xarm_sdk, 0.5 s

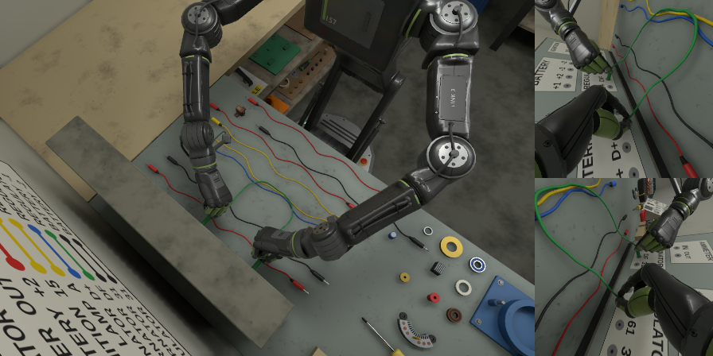R 675 5 80, 62 -1 -79, 2 100 0, 0, tips 17 38 123, 18 53 125, 7 45 63, -10 43 56, -22 42 51. L 676 188 79, 59 -1 -80, 0 100 -1, 0, tips 17 -39 123, 17 -54 124, 6 -45 62, -10 -42 56, -22 -41 51. Base. Camera 732 302 922, -26 -27 -93, -64 77 -5
right.set_servo_cartesian([674.5, 5.5, 80.4, 179.7, 38.2, 178.6])
right.set_gripper_position(0)
right.move_thumb(17.3, 37.8, 123.3)
right.move_index(18.1, 53.2, 124.6)
right.move_middle(6.7, 45.2, 62.9)
right.move_ring(-10.3, 42.5, 55.8)
right.move_little(-21.9, 41.9, 50.9)
left.set_servo_cartesian([675.7, 188.4, 78.6, -179.2, 36.5, -179.7])
left.set_gripper_position(0)
left.move_thumb(16.8, -38.8, 123.0)
left.move_index(17.1, -53.7, 123.9)
left.move_middle(6.4, -45.1, 62.4)
left.move_ring(-9.8, -42.4, 56.0)
left.move_little(-21.6, -41.4, 51.0)
base.move(0.0, 0.0, 0.0)

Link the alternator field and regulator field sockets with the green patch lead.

right.set_servo_cartesian([688.8, 0.9, 80.8, 179.6, 39.4, 178.1])
right.move_thumb(17.7, 57.3, 115.7)
right.move_index(19.9, 34.8, 116.0)
right.move_middle(6.7, 45.6, 63.1)
right.move_ring(-10.4, 43.0, 54.7)
right.move_little(-21.6, 42.3, 50.6)
left.set_servo_cartesian([692.4, 191.1, 79.9, -179.1, 37.7, -178.9])
left.move_thumb(18.1, -61.4, 113.5)
left.move_index(20.4, -32.6, 114.1)
left.move_middle(6.3, -45.1, 62.3)
left.move_ring(-10.0, -42.2, 56.2)
left.move_little(-21.1, -41.1, 51.7)
base.move(-0.2, 0.1, 0.0)
